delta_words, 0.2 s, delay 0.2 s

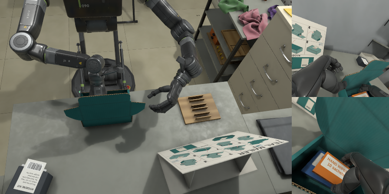R -115 955 505, 0 100 0, 13 0 -99, 69, tips 16 4 125, 21 88 125, 4 88 125, -12 88 122, -28 85 110. L 98 808 463, -87 47 -13, -14 0 99, 34, tips 15 -22 125, 21 -71 125, 4 -71 125, -13 -72 121, -28 -74 110. Base. Camera 1800, 8 86 51, 100 -9 0

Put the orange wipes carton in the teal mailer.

R right 0 tipaway 0 open 3t500498500i500502500m500502500r500502500l500501500 L left 22 down 12 near 5 ccw 1t500500500i500500500m500501500l500500500 B500500500
